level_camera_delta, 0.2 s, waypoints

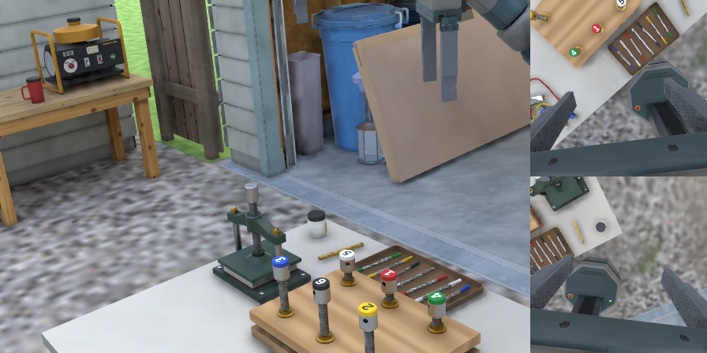R 56 266 1712, 0 100 0, -2 0 100, 128. L 273 341 1252, 0 100 0, -2 0 100, 128. Camera 1580, -4 36 93, 100 10 0

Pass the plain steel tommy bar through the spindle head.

R500478500500500500500 L500500500500500500500
